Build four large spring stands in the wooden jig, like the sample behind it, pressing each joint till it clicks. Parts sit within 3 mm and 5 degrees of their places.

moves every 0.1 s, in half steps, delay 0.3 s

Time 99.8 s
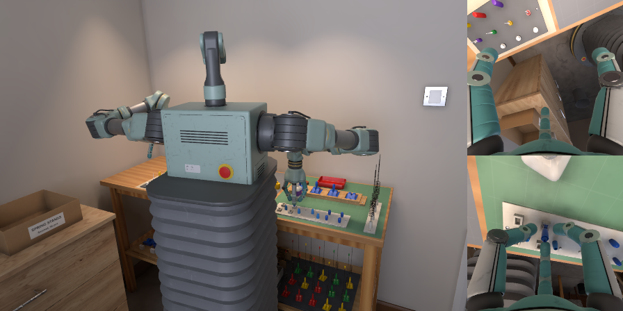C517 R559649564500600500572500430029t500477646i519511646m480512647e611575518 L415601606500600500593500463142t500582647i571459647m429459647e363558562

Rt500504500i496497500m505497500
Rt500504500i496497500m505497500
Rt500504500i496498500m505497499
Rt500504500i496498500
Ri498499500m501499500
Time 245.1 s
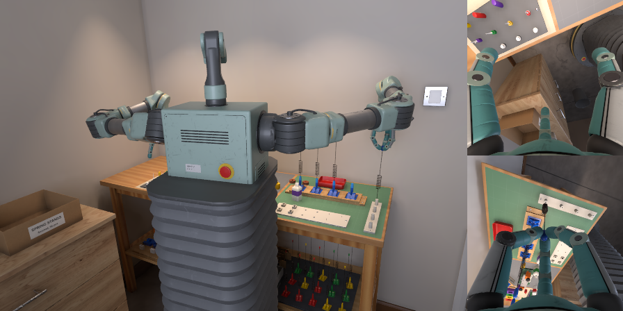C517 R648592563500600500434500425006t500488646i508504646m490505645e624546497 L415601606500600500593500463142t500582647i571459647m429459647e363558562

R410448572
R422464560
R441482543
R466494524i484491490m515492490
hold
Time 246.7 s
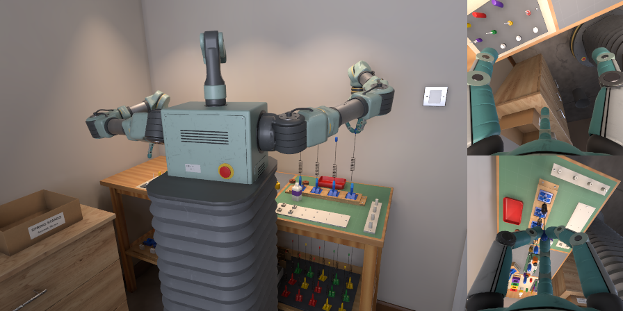C517 R627579581500600500434500425006t500488646i508504646m490505645e616537513 L415601606500600500593500463142t500582647i571459647m429459647e363558562

hold
hold
hold
hold
Rm515491491
R502502496
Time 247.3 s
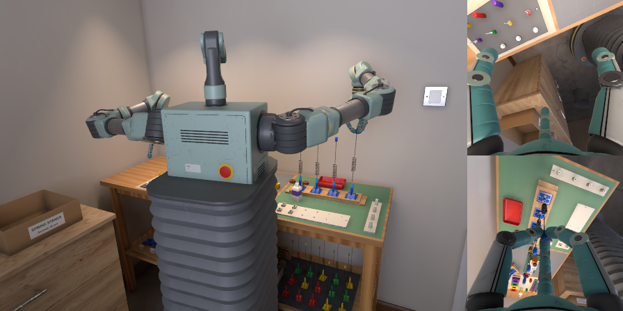C517 R627579580500600500434500425006t500488646i508504646m490505645e617537512 L415601606500600500593500463142t500582647i571459647m429459647e363558562

R502506496
R502512496
R502514496
R500514496
R500514496
R499512497
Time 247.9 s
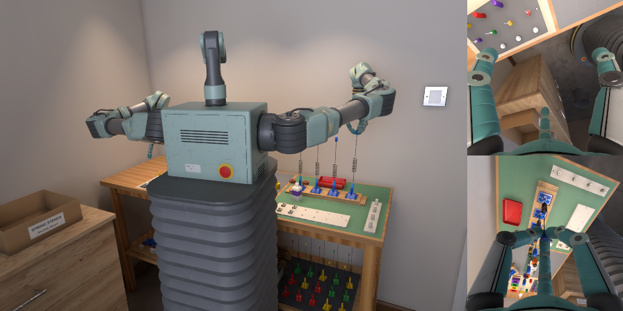C517 R628580580500600500434500425006t500488645i508504646m490505646e617538512 L415601606500600500593500463142t500582647i571459647m429459647e363558562

R499514497
R499518497
R502522496
R504500497
hold
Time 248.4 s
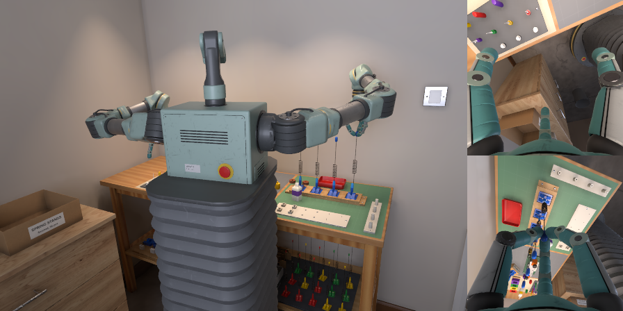C517 R627582580500600501434501425006t500488645i508505646m490505646e618540511 L415601606500600500593500463142t500582647i571459647m429459647e363558562

hold
hold
hold
hold
R500494496
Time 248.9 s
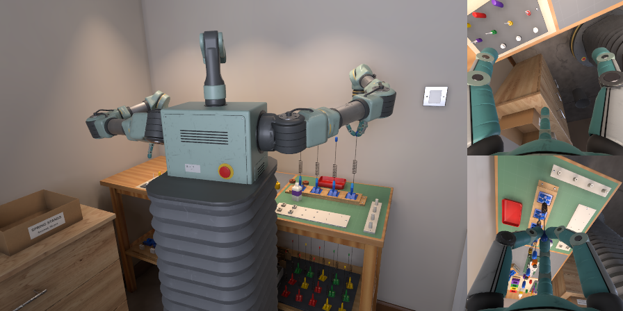C517 R628582580500600500434500425006t500488645i508505646m490505646e617539511 L415601607500600500593500463142t500582647i571459647m429459647e363558562

R502488496
R501482498
R499478497
R499482497
hold
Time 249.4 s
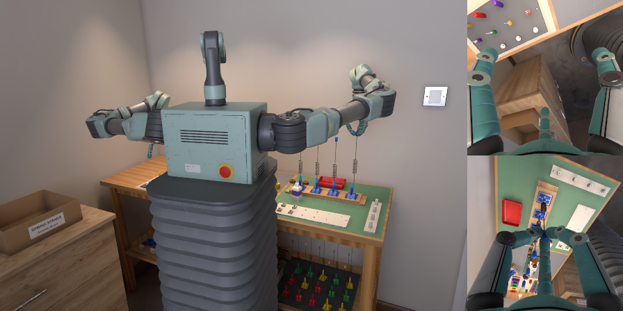C517 R628582579500600500434500425006t500488645i508505646m490505646e617539511 L415601606500600500593500463142t500582647i571459647m429459647e363558562

hold
hold
hold
hold
hold
